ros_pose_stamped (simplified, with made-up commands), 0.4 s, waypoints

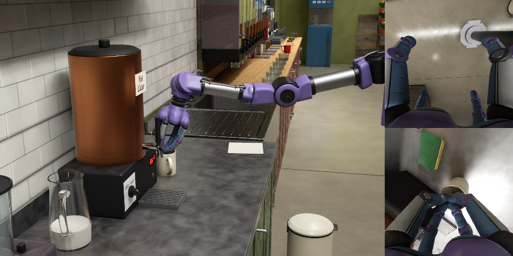R 808 -601 1011, 32 -4 -95, -56 80 -22, 5, tips 0 -15 178, 10 -1 179, -1 10 179, -15 1 179. L 329 363 1341, 0 0 -100, 0 -100 0, 195, tips 0 110 179, 110 0 179, 0 -110 179, -110 0 179. Camera 1518 1080 1603, -43 -86 -27, -89 45 -2
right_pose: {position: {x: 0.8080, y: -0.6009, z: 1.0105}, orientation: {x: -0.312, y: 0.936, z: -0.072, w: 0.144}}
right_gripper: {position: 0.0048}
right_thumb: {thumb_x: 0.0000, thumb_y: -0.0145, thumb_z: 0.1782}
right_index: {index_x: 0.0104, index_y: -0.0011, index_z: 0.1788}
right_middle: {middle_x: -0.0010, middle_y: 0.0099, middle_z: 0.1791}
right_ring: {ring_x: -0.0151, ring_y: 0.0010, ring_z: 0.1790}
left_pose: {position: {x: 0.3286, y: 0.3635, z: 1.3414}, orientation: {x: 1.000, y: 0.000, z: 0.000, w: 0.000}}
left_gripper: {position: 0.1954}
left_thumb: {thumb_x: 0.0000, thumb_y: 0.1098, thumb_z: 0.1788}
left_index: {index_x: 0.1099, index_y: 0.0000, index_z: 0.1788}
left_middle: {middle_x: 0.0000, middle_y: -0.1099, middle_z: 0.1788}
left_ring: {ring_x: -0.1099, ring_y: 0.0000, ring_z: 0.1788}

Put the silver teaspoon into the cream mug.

right_pose: {position: {x: 0.8080, y: -0.6010, z: 1.0046}, orientation: {x: -0.308, y: 0.938, z: -0.073, w: 0.145}}
right_gripper: {position: 0.0000}
right_thumb: {thumb_x: 0.0000, thumb_y: -0.0124, thumb_z: 0.1770}
right_index: {index_x: 0.0049, index_y: 0.0004, index_z: 0.1757}
right_middle: {middle_x: 0.0000, middle_y: 0.0052, middle_z: 0.1757}
right_ring: {ring_x: -0.0108, ring_y: 0.0008, ring_z: 0.1764}
left_pose: {position: {x: 0.3287, y: 0.3636, z: 1.3414}, orientation: {x: 1.000, y: 0.000, z: 0.000, w: 0.000}}
